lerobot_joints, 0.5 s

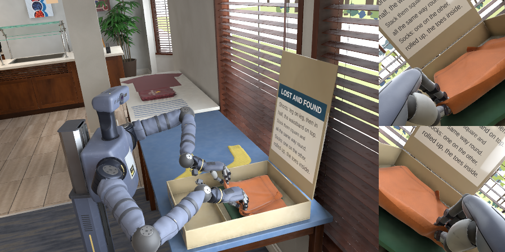R joints 65 58 -73 114 31 -42 55, 602 -168 68, 39 19 -90, 84 32 44, 0, tips 14 38 123, 22 52 126, 1 52 126, -13 47 122, -27 49 110. L joints 100 19 -114 116 28 -87 117, 558 25 68, 43 0 -90, -90 -9 -43, 1, tips 15 -36 124, 22 -51 126, 4 -53 125, -13 -48 122, -27 -49 110. Torso joints 571. Base. Camera 450 -1357 938, -3 93 -38, 100 0 -9
{"right_j1.pos": 64.9, "right_j2.pos": 57.6, "right_j3.pos": -73.0, "right_j4.pos": 114.4, "right_j5.pos": 31.3, "right_j6.pos": -41.9, "right_j7.pos": 54.9, "right_grip.pos": 0, "right_thumb_x.pos": 14.1, "right_thumb_y.pos": 38.3, "right_thumb_z.pos": 123.2, "right_index_x.pos": 22.4, "right_index_y.pos": 52.1, "right_index_z.pos": 126.2, "right_middle_x.pos": 1.1, "right_middle_y.pos": 52.0, "right_middle_z.pos": 126.0, "right_ring_x.pos": -12.6, "right_ring_y.pos": 47.3, "right_ring_z.pos": 121.7, "right_little_x.pos": -27.1, "right_little_y.pos": 49.2, "right_little_z.pos": 109.6, "left_j1.pos": 100.2, "left_j2.pos": 19.3, "left_j3.pos": -114.5, "left_j4.pos": 116.5, "left_j5.pos": 27.8, "left_j6.pos": -86.7, "left_j7.pos": 116.8, "left_grip.pos": 1, "left_thumb_x.pos": 14.8, "left_thumb_y.pos": -36.2, "left_thumb_z.pos": 124.5, "left_index_x.pos": 21.9, "left_index_y.pos": -51.0, "left_index_z.pos": 125.9, "left_middle_x.pos": 4.4, "left_middle_y.pos": -53.1, "left_middle_z.pos": 125.5, "left_ring_x.pos": -12.9, "left_ring_y.pos": -47.6, "left_ring_z.pos": 122.0, "left_little_x.pos": -27.1, "left_little_y.pos": -49.1, "left_little_z.pos": 109.6, "t1.pos": 571.3, "forward.pos": 0.0, "left.pos": 0.0, "turn_left.pos": 0.0}

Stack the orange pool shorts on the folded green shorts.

{"right_j1.pos": 62.0, "right_j2.pos": 59.6, "right_j3.pos": -72.6, "right_j4.pos": 117.2, "right_j5.pos": 28.2, "right_j6.pos": -41.5, "right_j7.pos": 56.9, "right_grip.pos": 0, "right_thumb_x.pos": 21.0, "right_thumb_y.pos": 75.3, "right_thumb_z.pos": 102.5, "right_index_x.pos": 18.1, "right_index_y.pos": 25.3, "right_index_z.pos": 112.0, "right_middle_x.pos": 4.6, "right_middle_y.pos": 39.0, "right_middle_z.pos": 118.8, "right_ring_x.pos": -12.4, "right_ring_y.pos": 47.6, "right_ring_z.pos": 121.3, "right_little_x.pos": -27.1, "right_little_y.pos": 49.1, "right_little_z.pos": 109.6, "left_j1.pos": 98.4, "left_j2.pos": 18.3, "left_j3.pos": -114.9, "left_j4.pos": 118.5, "left_j5.pos": 26.4, "left_j6.pos": -89.6, "left_j7.pos": 118.8, "left_grip.pos": 0, "left_thumb_x.pos": 20.3, "left_thumb_y.pos": -78.2, "left_thumb_z.pos": 101.1, "left_index_x.pos": 18.0, "left_index_y.pos": -25.4, "left_index_z.pos": 112.3, "left_middle_x.pos": 4.9, "left_middle_y.pos": -41.6, "left_middle_z.pos": 119.7, "left_ring_x.pos": -12.6, "left_ring_y.pos": -47.5, "left_ring_z.pos": 121.2, "left_little_x.pos": -27.0, "left_little_y.pos": -49.1, "left_little_z.pos": 109.6, "t1.pos": 571.9, "forward.pos": 0.0, "left.pos": 0.0, "turn_left.pos": 0.0}
